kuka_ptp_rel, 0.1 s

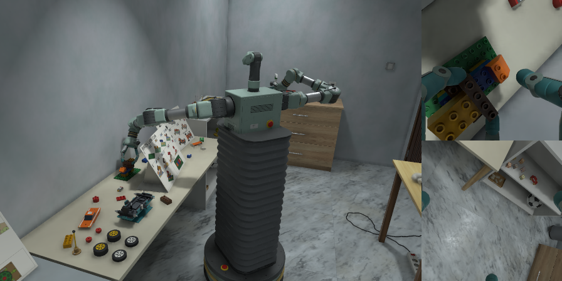R joints 88 101 -62 134 -99 86 -128, 346 -381 393, 51 30 -81, 70 -69 19, 142, tips 0 -82 147, 71 41 147, -71 41 147. L joints 71 61 -95 59 -147 110 102, 395 654 95, -39 40 -83, -58 59 56, 65, tips 0 40 147, 36 -20 146, -36 -20 146. Torso joints 427. Base. Camera -1334 940 901, 83 -42 -37, -44 -90 2

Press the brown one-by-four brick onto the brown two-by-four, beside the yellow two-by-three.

R: PTP_REL {A1 0.01, A2 0.05, A3 -0.02, A4 0.00, A5 0.04, A6 -0.03, A7 -0.04}
L: PTP_REL {A1 0.16, A2 0.12, A3 -0.06, A4 0.23, A5 -0.08, A6 0.19, A7 -0.02}
L: GRIP(41.7)
L: SET_thumb({thumb_x 0.0, thumb_y -3.0, thumb_z 0.0})
L: SET_index({index_x -2.0, index_y 1.0, index_z -1.0})
L: SET_middle({middle_x 2.0, middle_y 2.0, middle_z -1.0})
